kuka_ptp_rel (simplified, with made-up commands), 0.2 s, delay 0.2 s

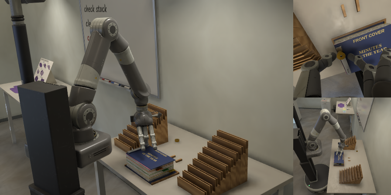R joints -5 25 -2 128 -12 33 124, 460 6 113, -4 -5 -100, -61 -79 6, 34, tips 0 -30 175, 30 121 161, 0 27 178, -30 124 157. Torso joints 806. Base. Camera -777 -1152 861, 71 64 -28, 66 -75 -6

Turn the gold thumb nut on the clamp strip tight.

PTP_REL {A1 5.00, A2 -0.25, A3 5.55, A4 1.02, A5 -5.88, A6 -1.56, A7 -16.67}
GRIP(33.9)
